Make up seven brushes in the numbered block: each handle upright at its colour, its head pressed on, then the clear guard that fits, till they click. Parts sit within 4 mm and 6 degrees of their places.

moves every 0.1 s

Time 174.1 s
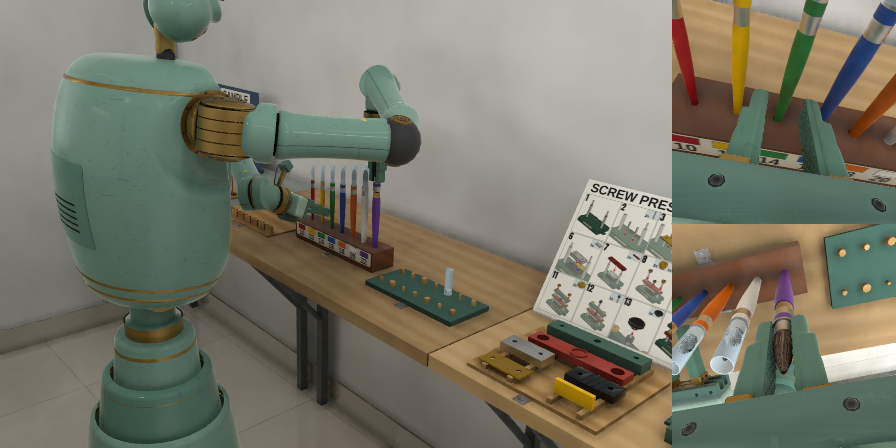C519 R522613639500600501563501422014e526574568 L491641668573537557562500421026e421601700

R499505499
hold
hold
R500499500
hold
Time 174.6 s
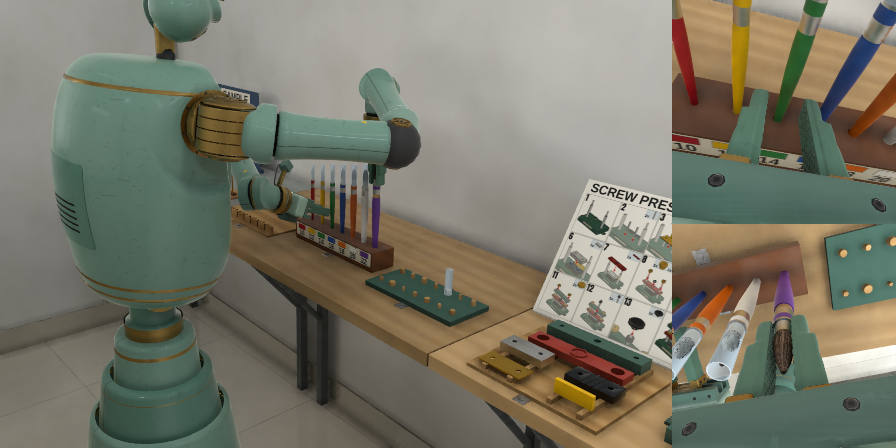C519 R522614639500600501563501422014e525575568 L491641668573537557562500421026e421601700

R500500500
R500503500
R500505500
R499507500
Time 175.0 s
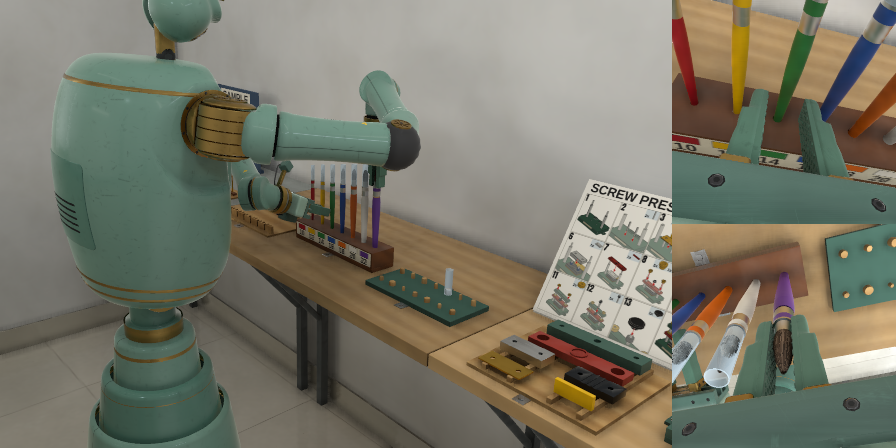C519 R522616639500600501563501422014e525576568 L491641668573537557562500421026e421601700

R499507499
R499508499
R500510499
hold
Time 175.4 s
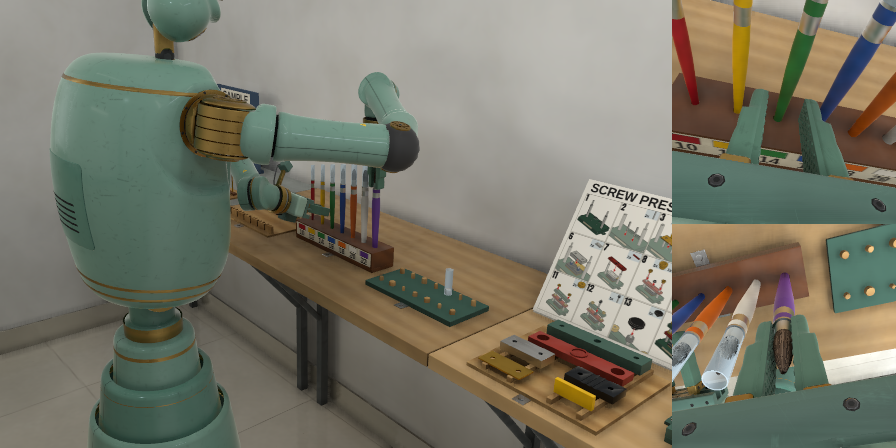C519 R522616639501600501563501422014e525577568 L491641668573537557562500421026e421601700

R500508500
R500504499
R500500499
R500499499
hold
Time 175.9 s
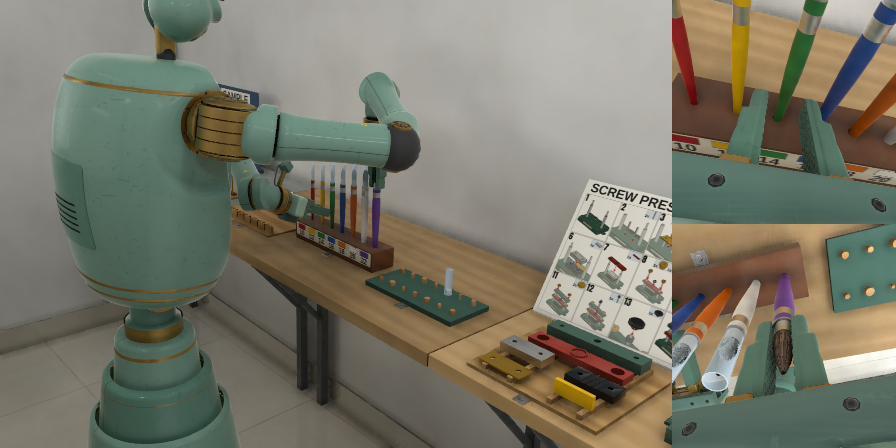C519 R522616639500600501563501422014e525576568 L491641668573537557562500421026e421601700

hold
R499499500500500500512
hold
hold
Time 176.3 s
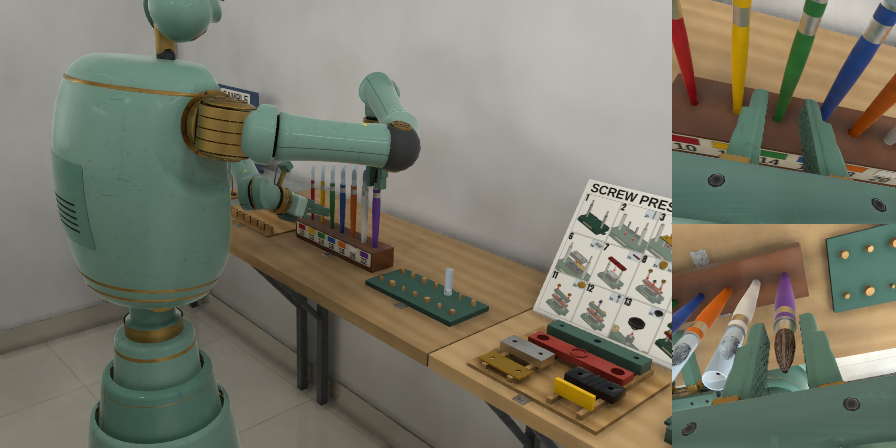C519 R522616639500600501563501422026e525576568 L491641668573537557562500421026e421601700

hold
R500498500
R500492500
R500484500
R500473499
